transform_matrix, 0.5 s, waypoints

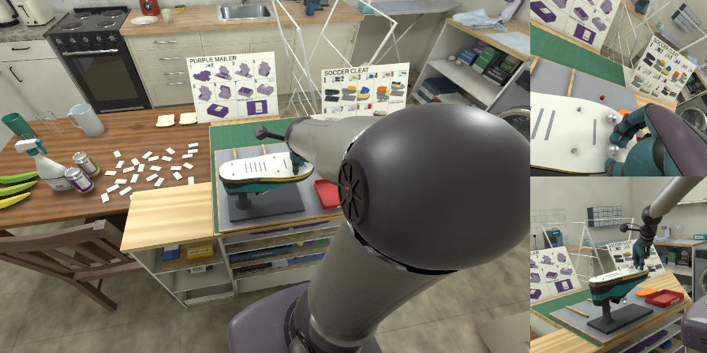R 454 -116 230, -1 1 -100, 81 -58 -1, 21, tips 15 28 124, 24 64 125, 6 65 125, -10 40 66, -22 39 59. Base. Camera 15 129 754, 62 -20 -76, -31 -95 0
matrix: 0.580 0.815 -0.006 0.454 0.815 -0.580 0.011 -0.116 0.005 -0.012 -1.000 0.230; gripper: 0.021; thumb: 0.015 0.028 0.124; index: 0.024 0.064 0.125; middle: 0.006 0.065 0.125; ring: -0.010 0.040 0.066; little: -0.022 0.039 0.059
base: 0.000 0.000 0.000

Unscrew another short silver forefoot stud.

matrix: 0.999 0.039 -0.003 0.455 0.039 -0.999 0.006 -0.118 -0.002 -0.006 -1.000 0.231; middle: 0.006 0.066 0.125; ring: -0.010 0.041 0.066; little: -0.021 0.039 0.059
